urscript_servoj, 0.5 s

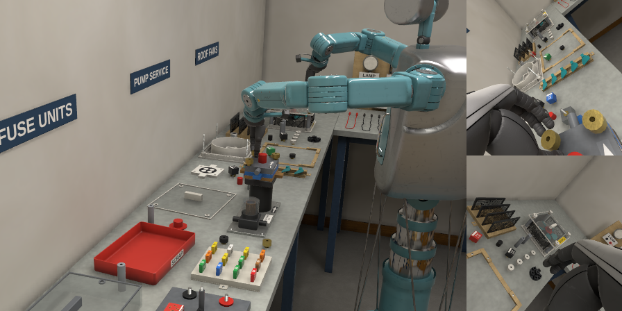R joints 111 62 -99 123 70 -115 129, 427 -361 270, 0 0 -100, 26 -97 0, 96, tips 15 -12 123, 24 105 124, 6 106 125. L joints 100 47 -105 93 114 -46 -37, 514 164 180, -1 0 -100, -31 95 1, 30, tips 15 -24 124, 24 -69 125, 7 -69 125. Torso joints 326. Base. Camera 166 1733 699, 25 -92 -32, -96 -27 4
servoj([1.9354, 1.0750, -1.7264, 2.1405, 1.2256, -2.0078, 2.2526]) # right
rq_move(0) # right
set_thumb([0.015, -0.012, 0.123]) # right
set_index([0.024, 0.105, 0.124]) # right
set_middle([0.006, 0.106, 0.125]) # right
servoj([1.7507, 0.8170, -1.8339, 1.6218, 1.9897, -0.8073, -0.6502]) # left
rq_move(175) # left
set_thumb([0.015, -0.024, 0.124]) # left
set_index([0.024, -0.069, 0.125]) # left
set_middle([0.007, -0.069, 0.125]) # left
set_torso([0.326])
set_base([0.000, 0.000, 0.0000])

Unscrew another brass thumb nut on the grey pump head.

servoj([1.9344, 1.0756, -1.7271, 2.1408, 1.2247, -2.0068, 2.2531]) # right
servoj([1.6129, 0.4387, -1.6348, 0.9632, 2.1970, -1.6239, -1.8302]) # left
set_thumb([0.016, -0.024, 0.124]) # left
set_middle([0.006, -0.069, 0.125]) # left
